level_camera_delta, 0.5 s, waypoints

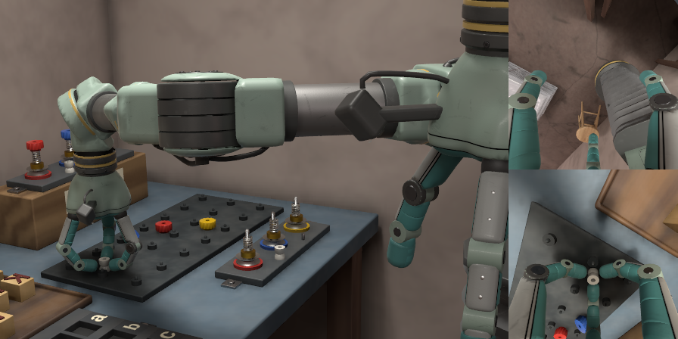R -232 453 1066, 0 100 0, -87 0 50, 21, tips 0 -19 133, 16 9 133, -16 9 133. L 148 210 447, 0 100 0, -59 0 81, 142, tips 0 82 147, 71 -41 147, -71 -41 147. Base. Camera 468, -1 28 96, 100 2 0

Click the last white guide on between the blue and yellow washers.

R500500500500500500479t500507499i492495499m507496499 L500500500500500500500 B500500500
